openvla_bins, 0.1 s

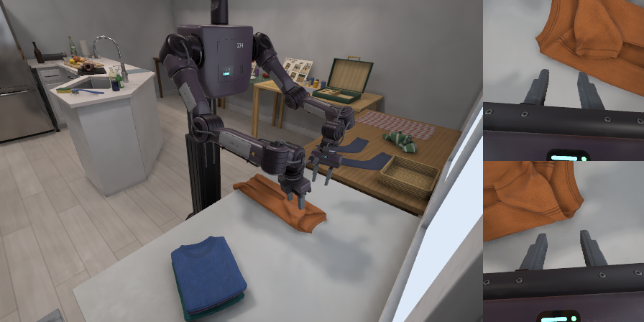R 192 144 838, 20 78 59, 54 42 -73, 46. L 321 79 960, -13 94 31, -85 -26 46, 40. Base. Camera 691, 2 -86 -51

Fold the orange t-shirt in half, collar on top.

133 129 126 128 119 125 106 132 132 122 130 137 134 92 128 128 128
